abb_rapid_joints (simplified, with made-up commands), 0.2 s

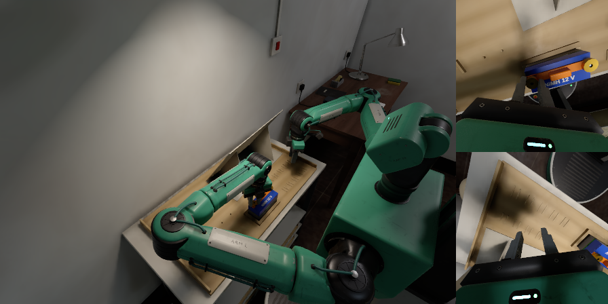R joints 102 66 -97 133 -85 88 29, 419 -275 126, 1 1 -100, -61 80 0, 37. L joints 98 26 -97 122 94 -84 63, 425 42 107, 1 0 -100, -54 -84 0, 24. Torso joints 525. Camera 137 567 882, 47 -59 -65, -79 -62 -1
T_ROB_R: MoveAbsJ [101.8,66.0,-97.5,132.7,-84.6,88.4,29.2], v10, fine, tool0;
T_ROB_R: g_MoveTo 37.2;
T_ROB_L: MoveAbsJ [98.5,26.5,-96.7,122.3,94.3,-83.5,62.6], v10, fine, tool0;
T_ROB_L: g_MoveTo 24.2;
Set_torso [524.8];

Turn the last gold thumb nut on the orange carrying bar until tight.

T_ROB_R: MoveAbsJ [101.8,66.0,-97.4,132.7,-84.5,88.5,29.1], v10, fine, tool0;
T_ROB_L: MoveAbsJ [98.2,26.2,-96.5,122.1,94.3,-84.1,32.9], v10, fine, tool0;
T_ROB_L: g_MoveTo 14.4;
